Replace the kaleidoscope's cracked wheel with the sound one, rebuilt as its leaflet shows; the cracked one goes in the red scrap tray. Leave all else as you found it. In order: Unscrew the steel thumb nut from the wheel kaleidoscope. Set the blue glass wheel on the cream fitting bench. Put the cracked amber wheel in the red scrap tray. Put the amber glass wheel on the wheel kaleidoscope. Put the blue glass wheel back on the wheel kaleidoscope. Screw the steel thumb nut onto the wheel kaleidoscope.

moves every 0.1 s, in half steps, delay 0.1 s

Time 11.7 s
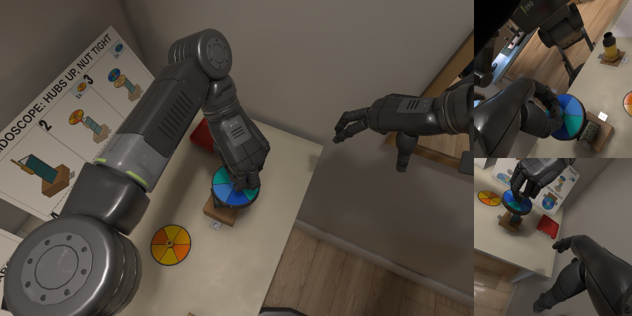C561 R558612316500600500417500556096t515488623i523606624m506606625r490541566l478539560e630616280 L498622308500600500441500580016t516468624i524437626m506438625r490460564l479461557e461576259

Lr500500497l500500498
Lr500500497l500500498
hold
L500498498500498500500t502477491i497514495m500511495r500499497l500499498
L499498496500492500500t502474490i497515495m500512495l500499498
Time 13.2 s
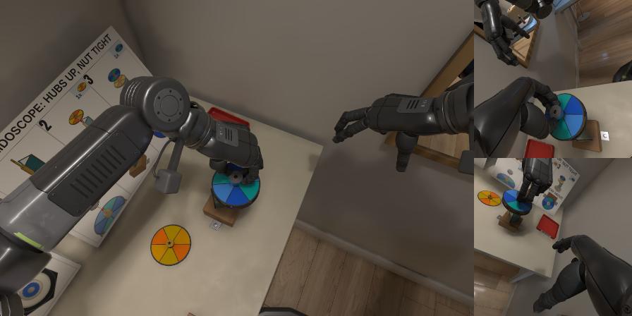C561 R558612317500600500417500556096t515488623i523606624m506606625r490541566l478539560e630616280 L498623309499600500403499477010t507464622i524438625m506442623r490457556l478458551e429574243

L500496490500410498500
L502494485500420498500t511477491i497518494m500508497e493422473
L502494485500422500500e512412483
L506494484500428500500t511479492i497519494e529414493
L508496484500430500500i496519493m499508497e529442501
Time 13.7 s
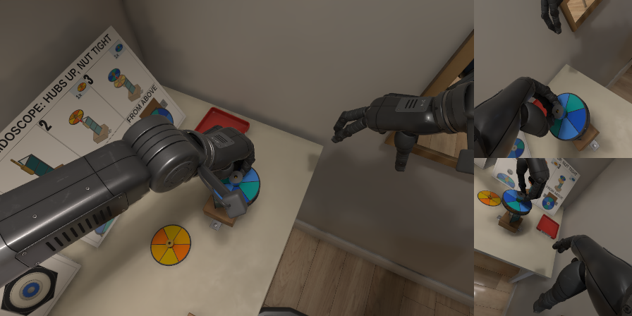C561 R558612317500600500417500556096t515488623i523606624m506606625r490541566l478539560e630616280 L497623309500600500439500421000t505457620i525439626m506446622r490457556l478458551e426558237

L509496485500424500500t513483494i497518494m499508497e522486513
L507496486498418500500t513488497i498516495m499507498e521514526
L507496488499410502500t513496501i498511497m500504500e540506537
L510496489500400502500t513501502i497508498m500502500e567490547
L510498491500390502500t513505503i496507498m500501500e587484552
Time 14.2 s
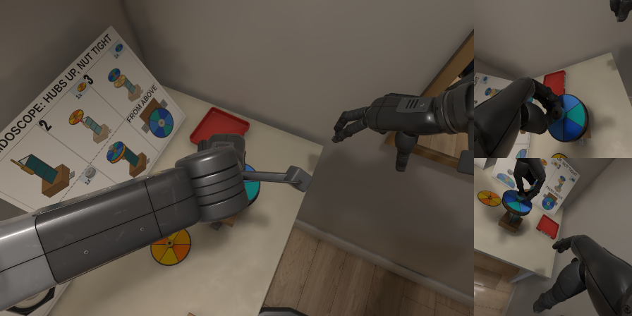C561 R558612316500600500417500556096t515488623i523606624m506606625r490541566l478539560e630616280 L497622309501600500517500401000t503452619i525441626m506445624r490457556l478458551e436552242

L512498491500388500500t512509504i498506498r500500501e600486553
L512498491498388500500t511511505m500501499r500501502l500501501e603494550
L515500492499388502500t511513506i499504499m500501499r500501503l501501502e599516549
L517500494498388500500t510514506i499503499r500501503l501501503e581564554
Re498502500 L519500495498386500500r500501503l501501503e568598551
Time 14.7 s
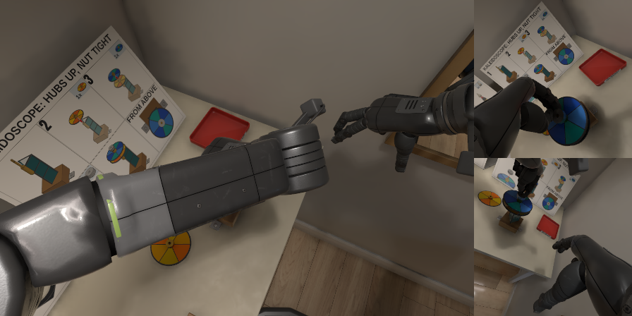C561 R558612316500600500417500556096t515488623i523606624m506606625r490541566l478539560e630616280 L496622308500600501593500463000t505447617i524444625m506440626r490458559l479459553e457555254

L518502498498394499500t510516507m500504499r500501503l500501503
L516506500498408500500r500501503e569530522
L515506500500432500500l500500502e559500512
L515504500500464500500e536496505
Lr500500501
